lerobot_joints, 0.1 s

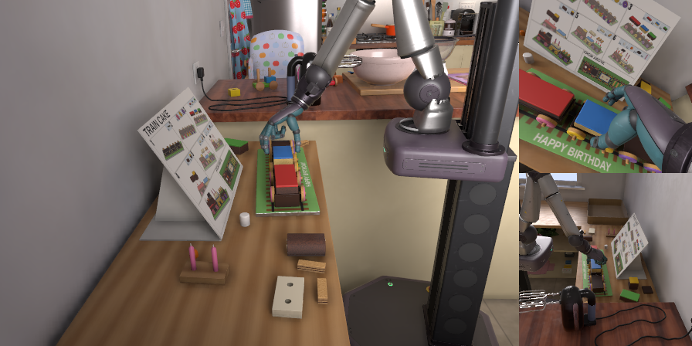R joints -2 20 -11 130 -85 -27 75, 447 50 86, -6 23 -97, 97 25 0, 77, tips 15 1 125, 24 93 126, 7 93 126, -9 40 66, -22 40 58. Torso joints 644. Base. Camera 203 1124 494, 26 -88 -40, -96 -27 -4
{"j1.pos": -2.1, "j2.pos": 20.4, "j3.pos": -11.1, "j4.pos": 130.0, "j5.pos": -84.7, "j6.pos": -27.5, "j7.pos": 75.1, "grip.pos": 80, "thumb_x.pos": 14.8, "thumb_y.pos": 0.9, "thumb_z.pos": 124.8, "index_x.pos": 23.8, "index_y.pos": 92.8, "index_z.pos": 125.7, "middle_x.pos": 6.6, "middle_y.pos": 92.6, "middle_z.pos": 125.7, "ring_x.pos": -9.5, "ring_y.pos": 39.9, "ring_z.pos": 65.8, "little_x.pos": -21.6, "little_y.pos": 40.1, "little_z.pos": 58.3, "t1.pos": 643.7, "forward.pos": 0.0, "left.pos": 0.0, "turn_left.pos": 0.0}

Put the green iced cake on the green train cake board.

{"j1.pos": 0.7, "j2.pos": 18.9, "j3.pos": -13.0, "j4.pos": 125.2, "j5.pos": -97.3, "j6.pos": -34.3, "j7.pos": 79.7, "grip.pos": 81, "thumb_x.pos": 14.8, "thumb_y.pos": 0.3, "thumb_z.pos": 124.8, "index_x.pos": 23.8, "index_y.pos": 93.3, "index_z.pos": 125.7, "middle_x.pos": 6.6, "middle_y.pos": 93.1, "middle_z.pos": 125.7, "ring_x.pos": -9.4, "ring_y.pos": 40.0, "ring_z.pos": 66.1, "little_x.pos": -20.6, "little_y.pos": 39.1, "little_z.pos": 59.1, "t1.pos": 643.6, "forward.pos": -0.1, "left.pos": 0.2, "turn_left.pos": 0.0}
